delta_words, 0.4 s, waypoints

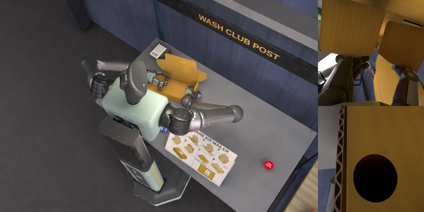R 46 1820 998, 24 68 69, -92 -7 39, 32, tips 0 -33 147, 23 18 146, 0 17 144, -23 17 144. L -150 1776 1060, 89 24 -39, 35 18 92, 51, tips 0 58 146, 23 -8 147, 0 -11 146, -23 -11 147. Base. Camera 1864, -10 89 44, 99 11 0

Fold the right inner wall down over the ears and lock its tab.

R away 1 tipaway 0 close 1t500500499i500490497m500500500r500501500 L left 1 down 6 near 1 tipnear 1 open 1t500501500m500500500r500500500
